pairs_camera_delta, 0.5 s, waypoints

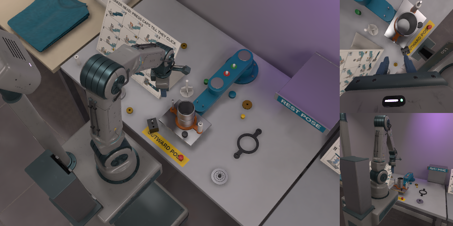R -22 -95 1530, 3 46 89, -5 89 -46, 42. Base. Camera 1555, -3 -46 -89

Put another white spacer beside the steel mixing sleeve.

position x=-158 y=-77 z=+91 rotation rx=+0.2 ry=-0.3 rz=+0.1 | base forward=+0 left=+0 turn_left=+0.0
